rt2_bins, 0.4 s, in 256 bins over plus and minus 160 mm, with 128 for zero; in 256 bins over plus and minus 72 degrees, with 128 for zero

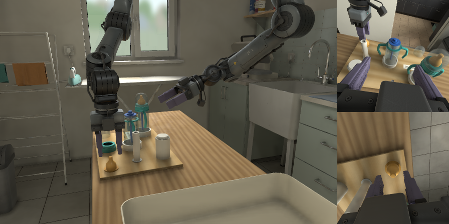R 452 -46 71, 0 0 -100, 75 -67 0, 45. L 186 -11 176, 70 -58 -42, -64 -77 0, 94. Base. Camera 943 469 375, -82 -51 -26, -52 85 -1

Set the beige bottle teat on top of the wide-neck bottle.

0 128 128 99 128 128 128 132 128 128 128 128 128 128 0 128 128 128
